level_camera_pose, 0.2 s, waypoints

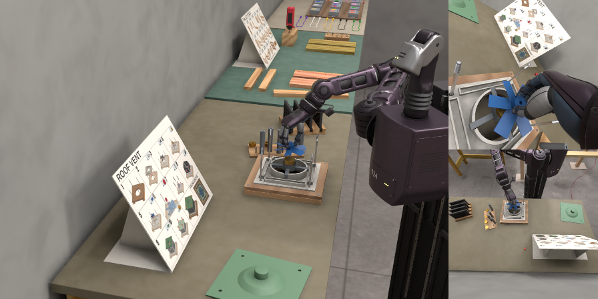R 236 805 1763, -4 100 1, -94 -3 -33, 17, tips 13 24 105, 19 53 107, 3 54 107, -8 34 56, -18 33 50. Base. Camera 951, 1 43 90, 100 -2 0
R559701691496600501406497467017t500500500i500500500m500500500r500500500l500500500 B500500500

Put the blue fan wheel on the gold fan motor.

R559703691496600501406497467002t500522493i499490497m500491496
